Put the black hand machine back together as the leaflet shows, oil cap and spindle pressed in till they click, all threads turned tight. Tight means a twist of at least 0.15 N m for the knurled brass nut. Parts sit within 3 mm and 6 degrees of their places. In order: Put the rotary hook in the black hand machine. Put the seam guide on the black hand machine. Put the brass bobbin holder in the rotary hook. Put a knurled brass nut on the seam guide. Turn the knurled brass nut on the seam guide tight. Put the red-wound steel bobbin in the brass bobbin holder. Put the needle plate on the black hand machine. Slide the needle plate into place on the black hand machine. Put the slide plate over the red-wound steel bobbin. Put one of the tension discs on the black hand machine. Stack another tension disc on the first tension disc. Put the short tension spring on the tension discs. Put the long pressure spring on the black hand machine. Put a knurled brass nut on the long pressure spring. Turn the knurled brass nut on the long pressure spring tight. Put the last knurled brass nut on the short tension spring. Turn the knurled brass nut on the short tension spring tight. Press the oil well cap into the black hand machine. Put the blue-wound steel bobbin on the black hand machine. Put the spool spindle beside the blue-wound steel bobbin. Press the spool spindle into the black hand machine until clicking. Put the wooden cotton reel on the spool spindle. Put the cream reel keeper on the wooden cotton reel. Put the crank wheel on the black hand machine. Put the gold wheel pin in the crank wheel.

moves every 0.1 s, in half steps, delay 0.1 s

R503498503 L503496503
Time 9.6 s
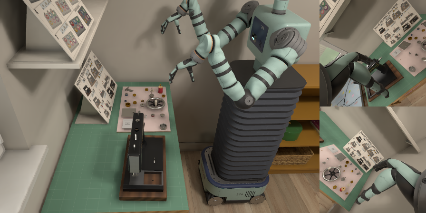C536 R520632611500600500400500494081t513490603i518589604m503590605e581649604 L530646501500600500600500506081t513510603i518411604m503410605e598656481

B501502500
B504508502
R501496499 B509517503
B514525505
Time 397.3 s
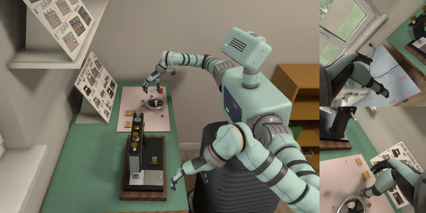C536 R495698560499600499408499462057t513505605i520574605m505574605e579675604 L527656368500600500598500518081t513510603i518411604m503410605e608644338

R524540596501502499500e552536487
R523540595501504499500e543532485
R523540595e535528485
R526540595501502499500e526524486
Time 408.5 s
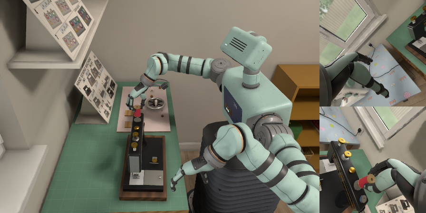C536 R481666471500600500410500457022t513520605i520554605m506556606e507647551 L527656368500600500598500518081t513510603i518411604m503410605e608644338

R503520503
R500518503m499493497
R501514501
R503508503
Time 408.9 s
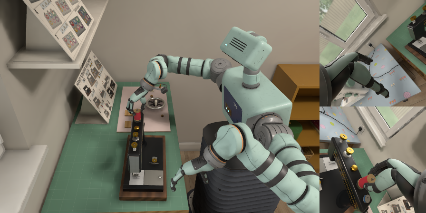C536 R481671471500600500410500457022t514521605i520554605m505556605e507651552 L527656368500600500598500518081t513510603i518411604m503410605e608644338

hold
Rt499511497i500496499
hold
R501498501
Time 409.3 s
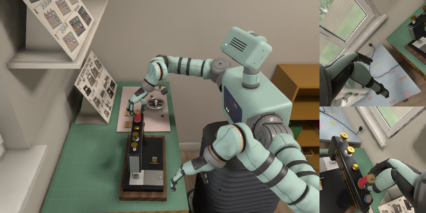C536 R481672471500600500410500457022t514521604i520554605m505555605e507652552 L527656368500600500598500518081t513510603i518411604m503410605e608644338

Rt500509498i499497499m500495498
Rt500503500i500499500m500498500
R502498504500502500500t500499500i500501500m500501500
Rt500499500i500502500m500501500
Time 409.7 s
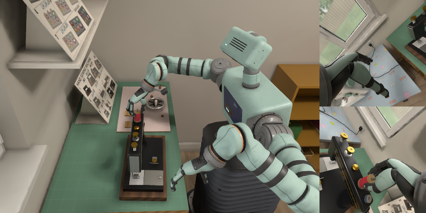C536 R481672471500600500409500457023t514520605i521554605m505556605e507652552 L527656368500600500598500518081t513510603i518411604m503410605e608644338

R503494503t500498500i500502500m500502500
R501482501t500498500i500503500m500502500e498500496
R501468501t500495500i500507500m500506500
R503462503t500492500i500511500m500510500
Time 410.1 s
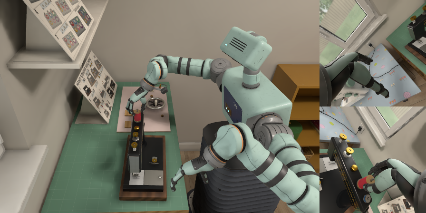C536 R481670471500600500409500458028t514518605i521557605m505558606e507651551 L527656368500600500598500518081t513510603i518411604m503410605e608644338

R502462504t499494500
R501466514i499505500
R502472531
R503490556
